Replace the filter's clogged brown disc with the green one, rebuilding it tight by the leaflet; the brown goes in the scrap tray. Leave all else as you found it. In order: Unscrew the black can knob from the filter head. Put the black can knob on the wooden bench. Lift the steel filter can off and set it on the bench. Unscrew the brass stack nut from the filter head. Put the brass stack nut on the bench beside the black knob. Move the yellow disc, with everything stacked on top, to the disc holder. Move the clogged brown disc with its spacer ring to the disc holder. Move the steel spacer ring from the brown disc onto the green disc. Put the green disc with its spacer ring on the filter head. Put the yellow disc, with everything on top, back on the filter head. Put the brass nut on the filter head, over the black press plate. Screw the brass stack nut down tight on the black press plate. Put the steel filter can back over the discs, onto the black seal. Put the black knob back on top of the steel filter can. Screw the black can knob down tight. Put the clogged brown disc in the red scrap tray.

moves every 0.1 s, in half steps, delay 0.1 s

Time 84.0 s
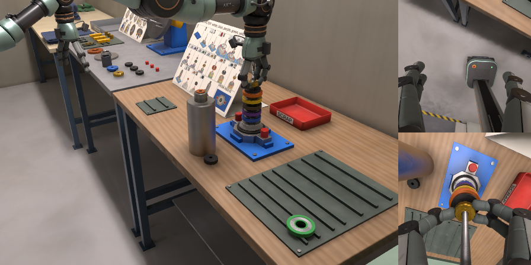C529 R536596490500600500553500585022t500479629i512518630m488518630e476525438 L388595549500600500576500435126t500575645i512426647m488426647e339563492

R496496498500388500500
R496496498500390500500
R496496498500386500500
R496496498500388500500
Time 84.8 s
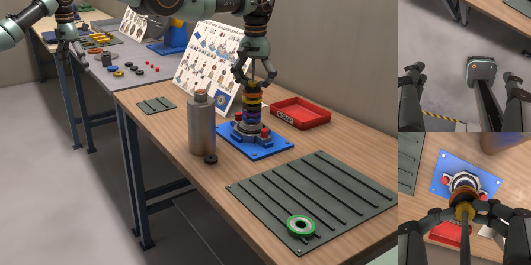C529 R536596490500600500412500547022t500479629i512519630m488518630e476524439 L388595549500600500576500435126t500575645i512426647m488426647e339563492

R496496498500386500500
R496496498500386500500
R496496498500394500500
R496496498502434499500
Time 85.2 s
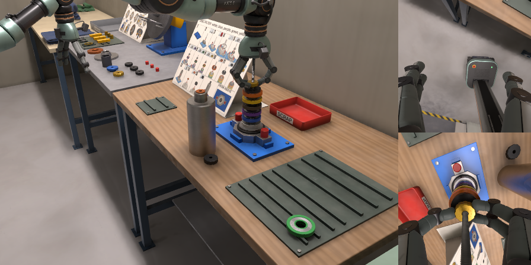C529 R536596490500600500406500467022t500479629i512519630m488518630e476523439 L388595549500600500576500435126t500575645i512426647m488426647e339563492

R496496498502474499500
hold
hold
Rt500507497i500493497m500494498
R495496496500504500500t500502499i500497499m500498499
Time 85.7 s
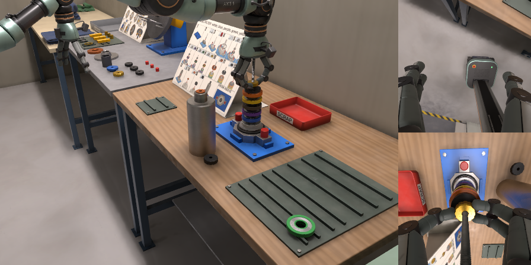C529 R536596490500600500414500449022t500479629i512519630m488518630e476524439 L388595549500600500576500435126t500575645i512426647m488426647e339563492

R495496496500514500500t500499500i500501500m500501500
R498496497500532500500t500498500i500502500m500502500
R498496497500564500500t500497500i500503500m500503500
R495496496500594500500t500496500i500504500m500504500
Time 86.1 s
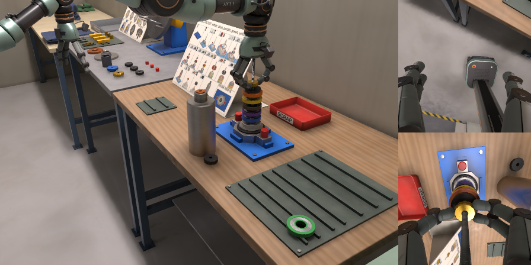C529 R536596490500600500409500459026t500477630i512520631m488520631e476524439 L388595549500600500576500435126t500575645i512426647m488426647e339563492

R495498496500608500500t500496500i500505500m500505500
R497498495498612501500t500498500
R498496497500614500500i500502500
R496496498500614500500
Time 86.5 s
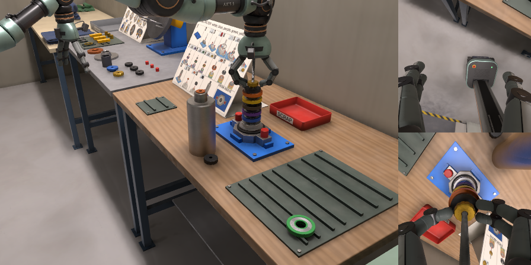C529 R536596490500600500405500531035t500473629i512525631m488525631e476524439 L388595549500600500576500435126t500575645i512426647m488426647e339563492

R495498496500610500500
R495496496500612500500
R495498496500612500500
R495498496500614500500
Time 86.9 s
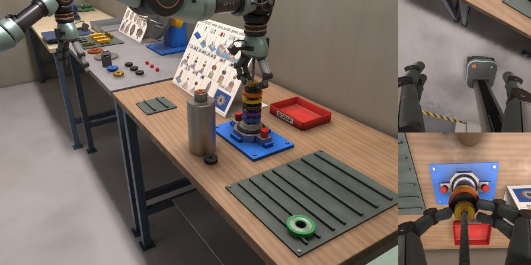C529 R536596490500600500458500591036t500473630i512526631m488526631e476524438 L388595549500600500576500435126t500575645i512426647m488426647e339563492

R496496498500612500500
R496496498500612500500
R496496498500614500500
R495498496500612500500
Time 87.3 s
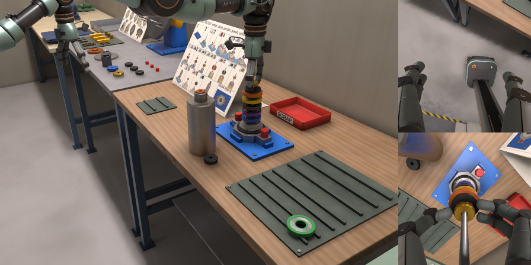C529 R536596490500600500539500592036t500473630i512526631m488526631e476524438 L388595549500600500576500435126t500575645i512426647m488426647e339563492

R495498496500614500500
R498496497500612500500
R498496497500610500500
R496496498500612500500
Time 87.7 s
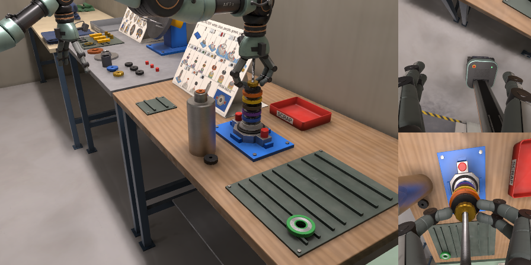C529 R535596490500600500594500534036t500473630i512526631m488526631e476524438 L388595549500600500576500435126t500575645i512426647m488426647e339563492

R496498498500614500500
R496498498500614500500
R496496498499612498500
R496496498499614498500
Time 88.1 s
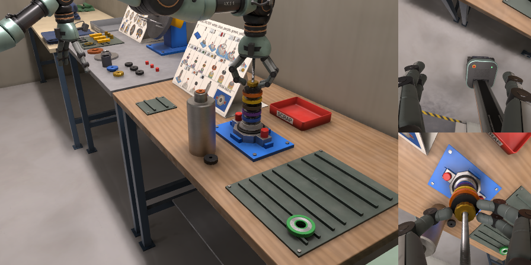C529 R535596490499600500589501454036t500473630i512526631m488526631e476523439 L388595549500600500576500435126t500575645i512426647m488426647e339563492

R496496498500612500500
R498496497500612500500
R498496497500614500500
R497498495500614500500
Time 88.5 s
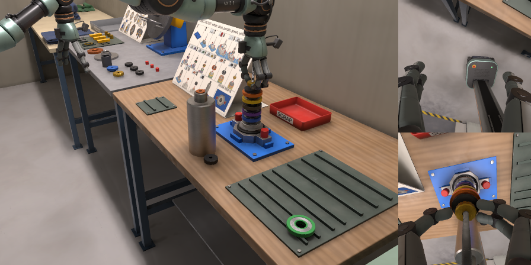C529 R536596490500600500526500404036t500473630i512526631m488526631e476523439 L388595549500600500576500435126t500575645i512426647m488426647e339563492

R497498495500614500500
R497498495499606498500
R496496498499564498500
R494496499500524500500
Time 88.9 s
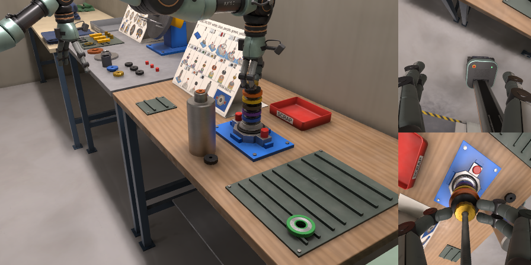C529 R536596490500600500448500415036t500473630i512526631m488526631e476523439 L388595549500600500576500435126t500575645i512426647m488426647e339563492

R496496498
hold
Rt500506500i500495500m500496500
Rm500495500
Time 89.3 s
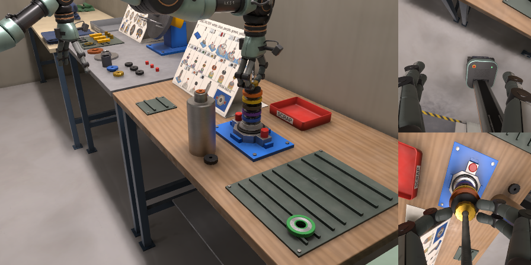C529 R536596490500600500439500421035t500473630i512525631m488526631e476523439 L388595549500600500576500435126t500575645i512426647m488426647e339563492

Rt500505500i500495500m500495500
Rt500503500i500494500m500495500
R497496495502496499500t500501499i500497499m500497499
R497496495502486499500t500508495i500491496m500492496
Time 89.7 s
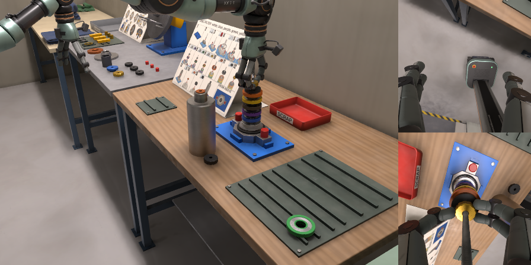C529 R536596490500600500440500420025t500478630i512520631m488520631e476523439 L388595549500600500576500435126t500575645i512426647m488426647e339563492

R497498495500470500500t500515490i500486492m500487493
R496496498500436500500t500517489i500486492m500486493
R496494498500406500500t500518490i500485492m500486493
R495494496500392500500t500516491i500485493m500486494
